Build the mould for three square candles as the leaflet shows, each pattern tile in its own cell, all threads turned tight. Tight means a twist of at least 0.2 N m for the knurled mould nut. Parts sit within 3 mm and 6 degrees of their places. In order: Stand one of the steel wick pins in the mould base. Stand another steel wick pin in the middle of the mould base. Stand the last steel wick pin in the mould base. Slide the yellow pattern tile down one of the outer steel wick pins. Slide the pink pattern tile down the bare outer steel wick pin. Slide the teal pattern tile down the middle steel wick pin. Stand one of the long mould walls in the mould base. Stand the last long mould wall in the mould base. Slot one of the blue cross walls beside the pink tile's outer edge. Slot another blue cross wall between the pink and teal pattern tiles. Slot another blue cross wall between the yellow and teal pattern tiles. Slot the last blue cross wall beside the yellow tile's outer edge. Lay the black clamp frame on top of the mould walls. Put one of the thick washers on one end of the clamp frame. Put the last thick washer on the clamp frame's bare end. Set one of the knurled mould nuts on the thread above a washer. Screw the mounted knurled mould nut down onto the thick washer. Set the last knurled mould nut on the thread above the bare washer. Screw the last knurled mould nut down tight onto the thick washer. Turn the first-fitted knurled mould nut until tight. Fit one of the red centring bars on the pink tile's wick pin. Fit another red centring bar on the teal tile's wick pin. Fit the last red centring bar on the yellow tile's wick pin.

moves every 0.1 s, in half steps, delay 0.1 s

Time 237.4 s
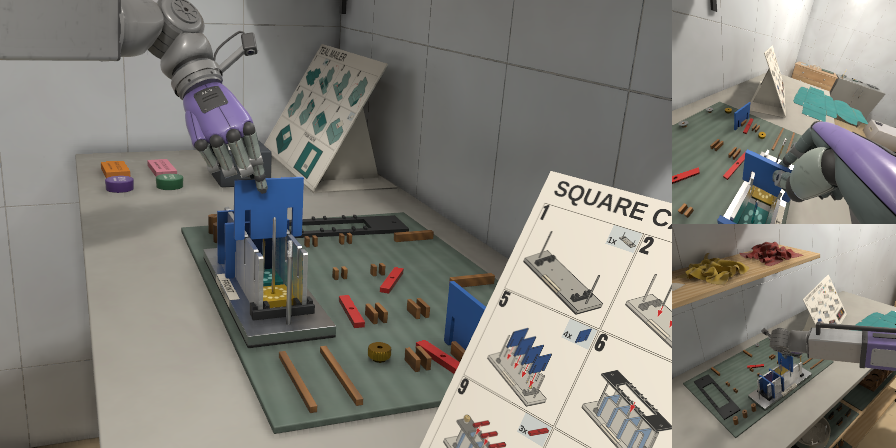C518 R479562479536593510531498405000t516545622i516560622m507534572r492529564l483530557e432516480

hold
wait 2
R500504498
R500514498
R499524498
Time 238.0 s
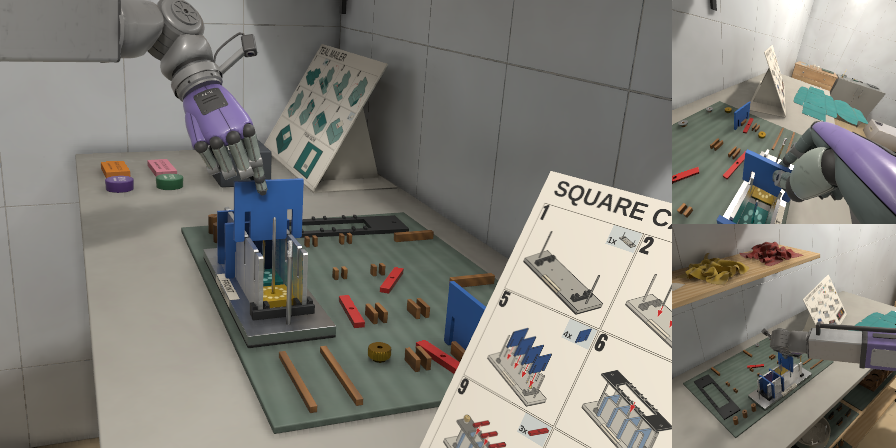C518 R479563479536593510531499405000t516545622i516560622m507534572r492529564l483530557e432517480

R499530498
R499530498
R499524498
R499518496
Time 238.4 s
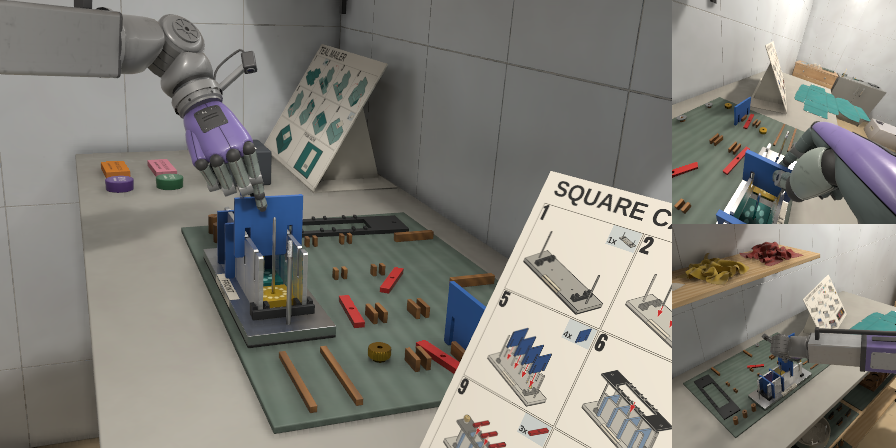C518 R479570479536593510531498405000t516545622i516560622m507534572r492529564l483530557e432523480

R500512498
R500508498
R500504498
R499502496t504522489
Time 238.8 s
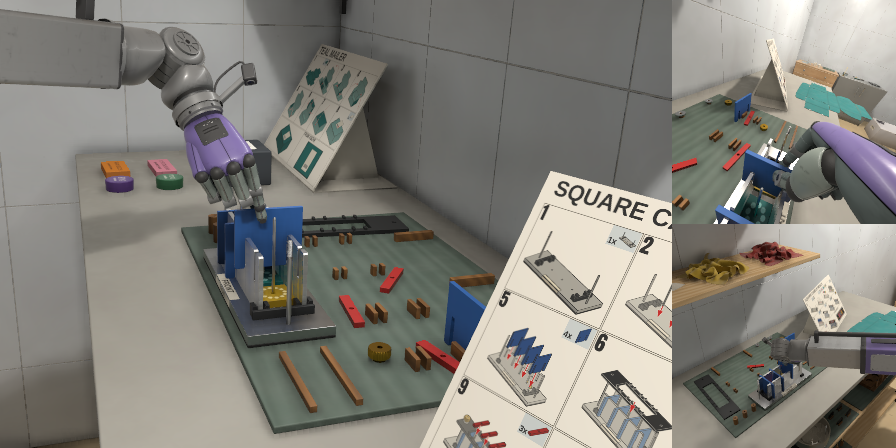C518 R479572479536593510531499405000t516545622i516560622m507534572r492529564l483530557e432524480

hold
hold
hold
R500506498
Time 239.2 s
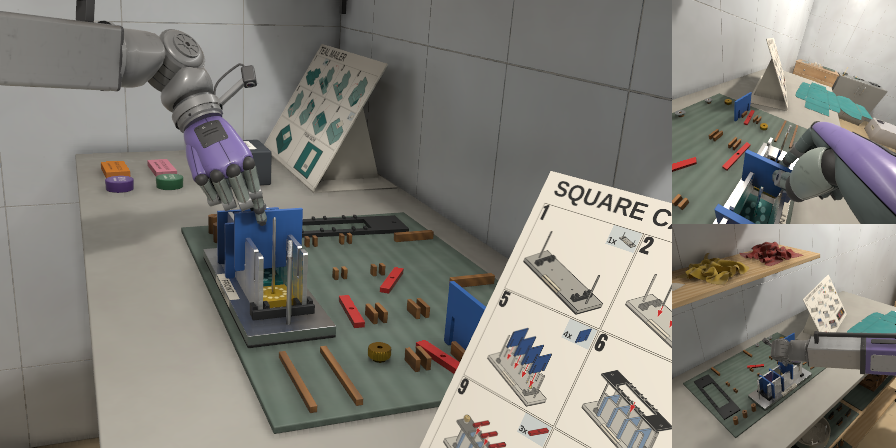C518 R479573479536593510531499405000t516545622i516560622m507534572r492529564l483530557e432525480

R500514498
R499522498
R499524498
R500522498
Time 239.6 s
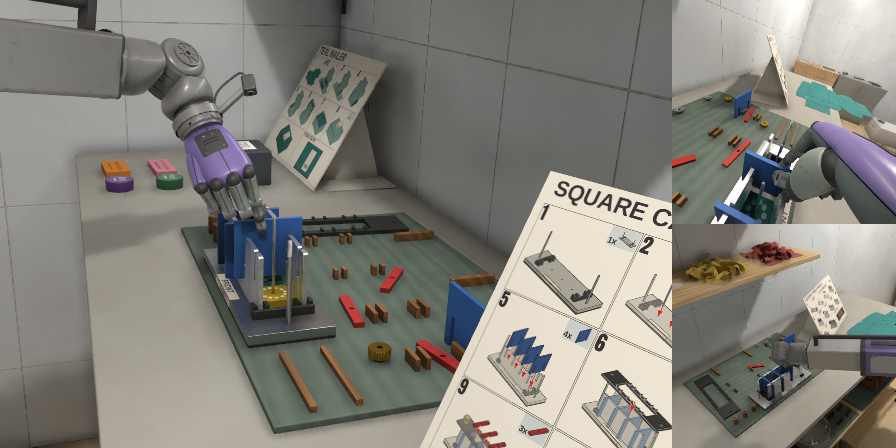C518 R479577479536593510531498405000t516545622i516560622m507534572r492529564l483530557e432528480

R501516496
R499512496
R499510496
R499508498
